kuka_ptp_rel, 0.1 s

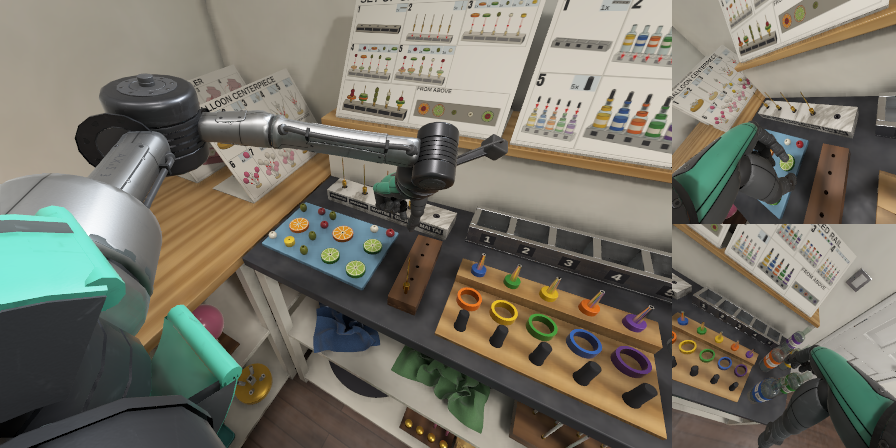R joints 71 56 -41 132 61 -103 58, 441 -176 281, 0 0 -100, 100 0 0, 96, tips 15 -12 123, 21 106 124, 4 106 125, -13 107 122, -28 104 102. L joints 106 55 -106 114 55 -93 118, 518 257 142, 7 -4 -100, -55 -83 -1, 8, tips 15 -30 124, 15 -63 125, 6 -44 74, -10 -40 66, -22 -39 59. Torso joints 236. Base. Head 41 35. Camera 125 58 516, 53 53 -66, 65 -76 -9

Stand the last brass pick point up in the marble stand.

R: PTP_REL {A1 -0.10, A2 -0.03, A3 -0.12, A4 -0.03, A5 -0.13, A6 0.08, A7 0.00}
L: PTP_REL {A1 0.27, A2 -0.37, A3 0.25, A4 3.41, A5 0.91, A6 -2.19, A7 3.04}
L: GRIP(8.2)
